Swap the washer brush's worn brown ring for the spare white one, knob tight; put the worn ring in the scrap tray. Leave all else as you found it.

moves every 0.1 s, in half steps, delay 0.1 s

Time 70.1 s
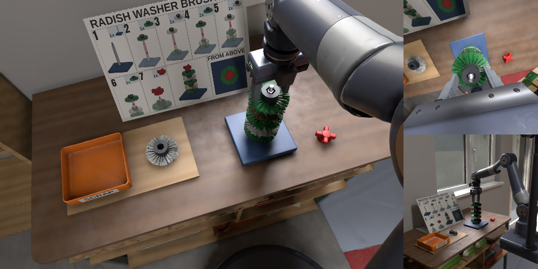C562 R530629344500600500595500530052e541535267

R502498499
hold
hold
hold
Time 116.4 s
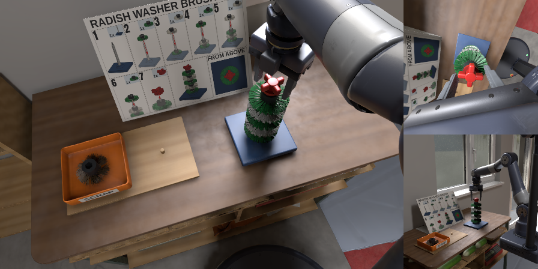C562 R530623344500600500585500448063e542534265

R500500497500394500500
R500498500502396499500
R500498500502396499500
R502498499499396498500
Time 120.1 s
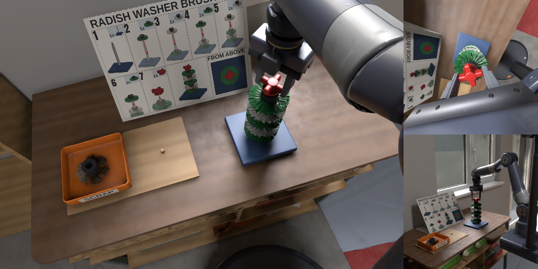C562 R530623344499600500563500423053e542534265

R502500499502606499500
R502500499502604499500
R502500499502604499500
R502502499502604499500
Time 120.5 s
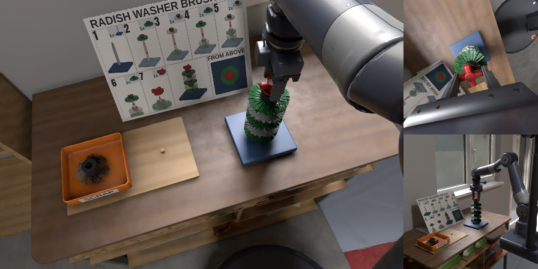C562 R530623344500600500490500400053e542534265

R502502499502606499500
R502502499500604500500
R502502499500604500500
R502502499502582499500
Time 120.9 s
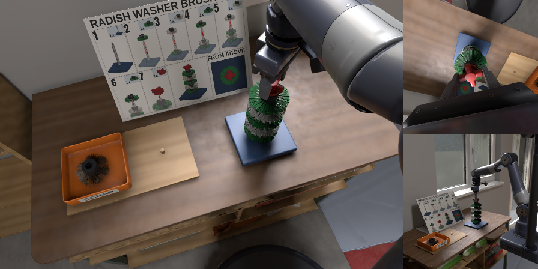C562 R530623344500600500423500436053e542534265

R500502497500540500500
hold
hold
R502498499500500500500
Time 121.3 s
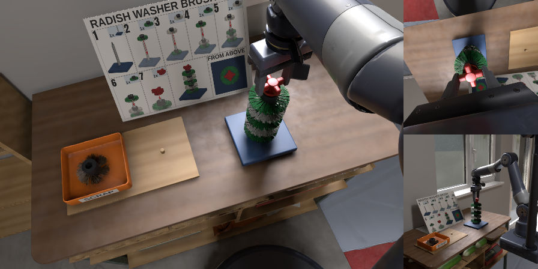C562 R530623344500600500408500460053e542534265

hold
hold
hold
R502498499500500500510
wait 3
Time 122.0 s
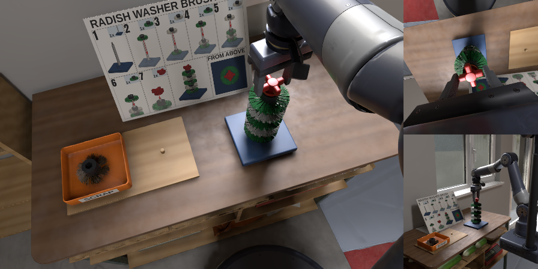C562 R530623344500600500408500460063e542534265

R500500497500496500500
R500500497500464500500
R500500497500422500500
R502500499500400500500
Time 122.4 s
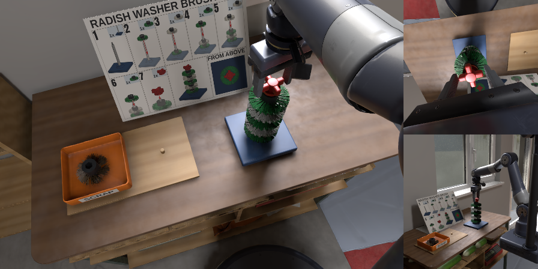C562 R530623344500600500417500444063e542534265

R502500499500398500500
R500500500500396500500
R500500500500396500500
R502498499500396500500
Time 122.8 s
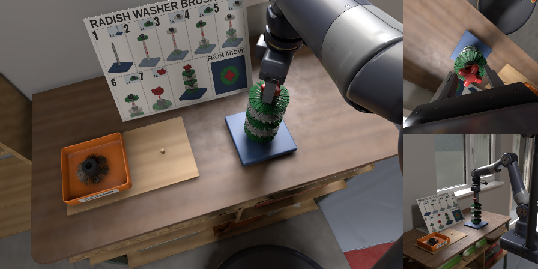C562 R530623344500600500481500402063e542534265

R502498499500394500500
R500498497500396500500
R500500497500396500500
R502500499500394500500
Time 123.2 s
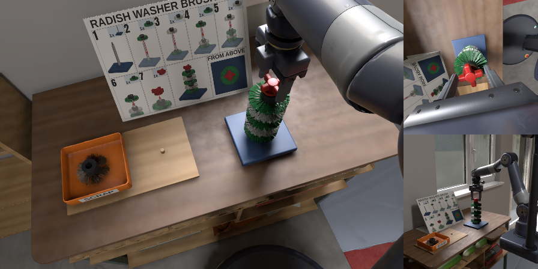C562 R530623344500600500556500417063e542534265

R502498499500398500500
R502498499500398500500
R502498499500396500500
R502498499500394500500
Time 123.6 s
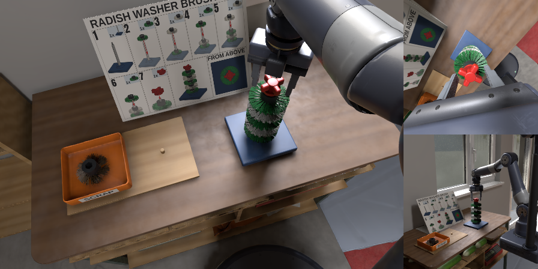C562 R530623344500600500598500481063e542534265

R502498499499396498500
R502500499499396498500
R499500498500396500500
R500500497500396500500
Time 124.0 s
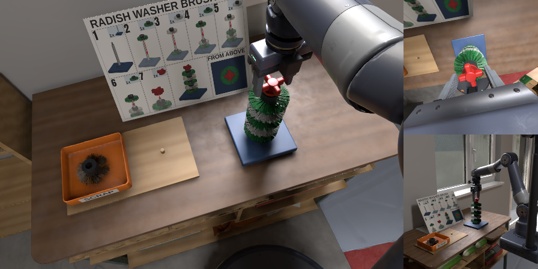C562 R530623344500600500583500555063e542534265

R502498499500394500500
R502498499500394500500
R502498499500396500500
R502498499500396500500
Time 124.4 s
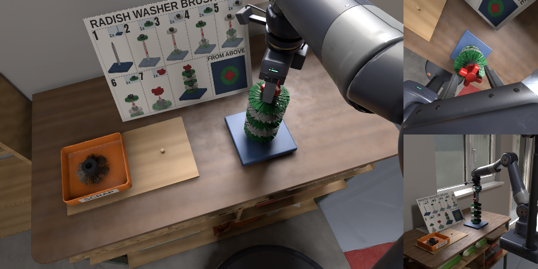C562 R530623344500600500519500598063e542534265

R502500499500400500500
R502500499500432500500
R499498498500472500500
R500498500502494499500
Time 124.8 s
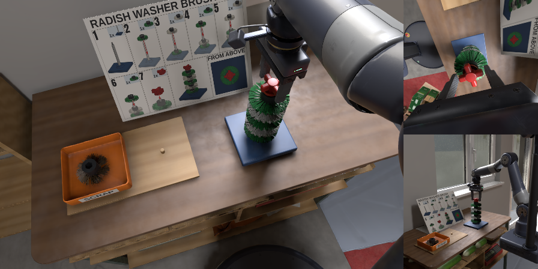C562 R530623344500600500462500593063e542534265

hold
hold
R500498497500502500477
hold
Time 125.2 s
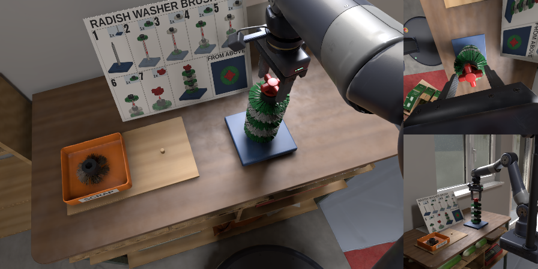C562 R530623344500600500460500592062e542534265

R502500499
hold
R502500499500502500500
R502500499500534500500
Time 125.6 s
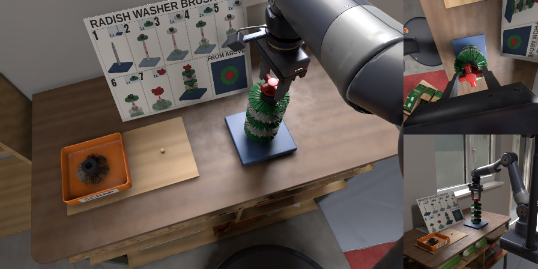C562 R530623344500600500460500592053e542534265

R502500499500576500500
R502500499501600502500
R502500499501606502500
R502500499501604502500
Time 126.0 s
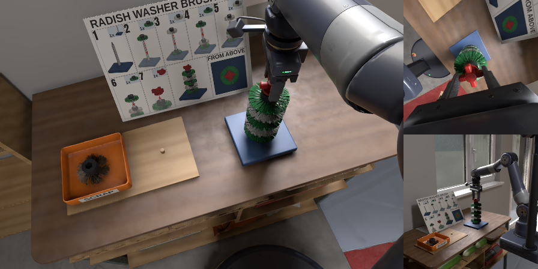C562 R530623344500600500516500599053e542534265

R502500499501604502500
R502500499501604502500
R502500499503604500500
R502500499503604500500
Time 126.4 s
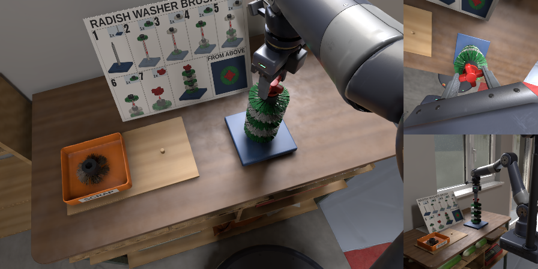C562 R530623344500600499581500558053e542534265

R500500497503604500500
R500500497503606500500
R500500497503604500500
R500500497503606500500
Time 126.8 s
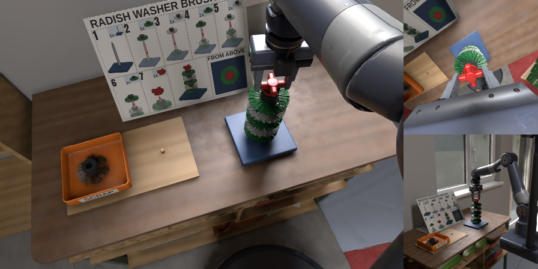C562 R530623344500600499599500484053e542534265

R500500497502606499500
R500500497502604499500
R500500497502606499500
R500500497502604499500
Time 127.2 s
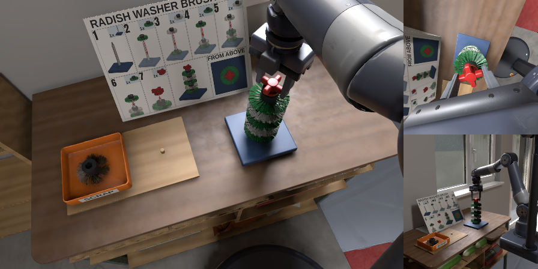C562 R530623344499600499559500419053e542534265

R500500497502606499500
R499500498502606499500
R499500498502604499500
R499500498502606499500
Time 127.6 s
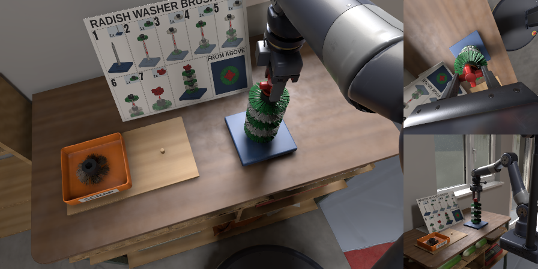C562 R530623344499600500484499401053e542534265

R499502498502604499500
R500502500502604499500
R500502500502602499500
R500500500502570499500
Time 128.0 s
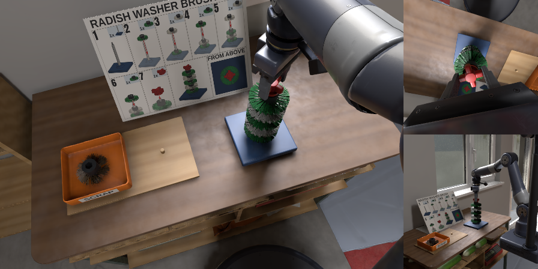C562 R530623344499600500419499441053e542534265

R500500500502528499500
hold
hold
R500500500500500497510
